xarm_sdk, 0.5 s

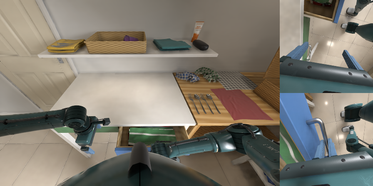R 261 -81 749, 10 0 -100, -100 -1 -10, 12. L 317 219 904, 6 0 -100, -100 -2 -6, 110. Base. Head 0 43. Camera 112 0 1403, 73 0 -68, 0 -100 0
right.set_servo_cartesian([261.2, -80.6, 749.3, -174.3, -0.2, -89.4])
right.set_gripper_position(93)
left.set_servo_cartesian([317.4, 219.2, 904.4, -176.8, 0.1, -88.8])
left.set_gripper_position(850)
base.move(0.0, 0.0, 0.0)
head.move(0.0, 43.0)

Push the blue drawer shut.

right.set_servo_cartesian([302.6, -81.4, 749.4, -168.0, -0.4, -89.9])
right.set_gripper_position(71)
left.set_servo_cartesian([317.6, 219.2, 904.4, -176.8, 0.1, -88.8])
base.move(0.0, 0.1, 0.0)
head.move(0.1, 42.8)
